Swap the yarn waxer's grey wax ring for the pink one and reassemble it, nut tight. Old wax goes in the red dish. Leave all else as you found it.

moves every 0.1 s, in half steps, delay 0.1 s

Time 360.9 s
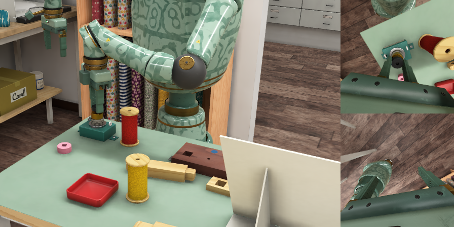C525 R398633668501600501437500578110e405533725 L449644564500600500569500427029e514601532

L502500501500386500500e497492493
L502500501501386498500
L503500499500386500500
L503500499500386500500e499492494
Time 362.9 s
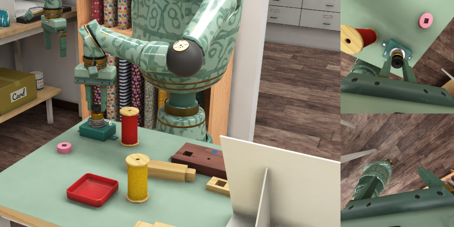C525 R398633668501600501437500578110e405533725 L449644564500600500400500509031e511591525

L500498500500522500500
L500500500500556500500e503510507
L499500502500586500500
L500498500500602500500
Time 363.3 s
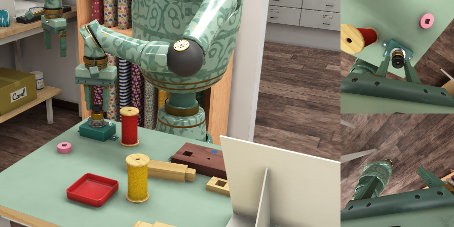C525 R398633668501600501437500578110e405533725 L449644564500600500402500520040e511591526

L500498500500610500500
L500500500500614500500e504514508
L500500500500614500500
L500500500500612500500
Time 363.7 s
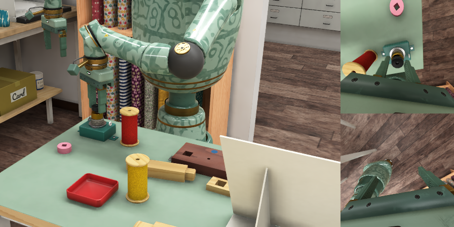C525 R398633668501600501437500578110e405533725 L449644564500600500443500583040e512593527

L500498500500612500500e503512507
L502500501500614500500
L502500501500614500500
L500498500500614500500
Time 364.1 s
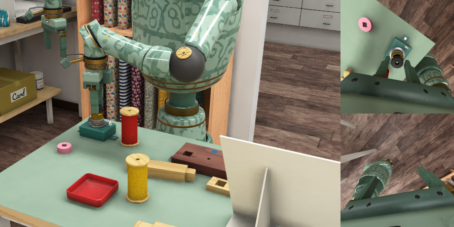C525 R398633668501600500437500578110e405533725 L449644564500600500521500598040e512596528

L500500500500614500500e502512508
L500500500500612500500
L500500500500612500500
L500498500500614500500e503512509
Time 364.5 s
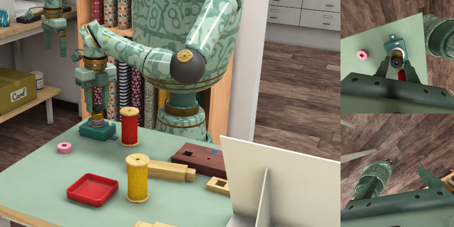C525 R398633668501600501437500578110e405533725 L449644564500600500590500543040e513598530

L502500501500614500500
L502500501500612500500
L500498500499612502500e503512509
L500498500499612502500
